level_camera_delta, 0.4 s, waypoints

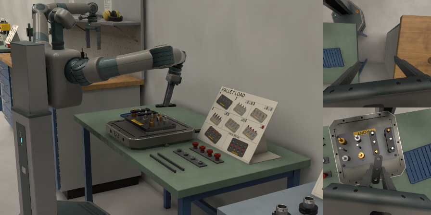R 22 539 2281, -25 97 -3, -15 -1 99, 30. L -461 309 2979, 0 100 0, -63 0 78, 128. Base. Camera 703, 0 24 97, 100 0 0

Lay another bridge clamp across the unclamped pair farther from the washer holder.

R437494405499465501490 L500500500500500500500 B500500500
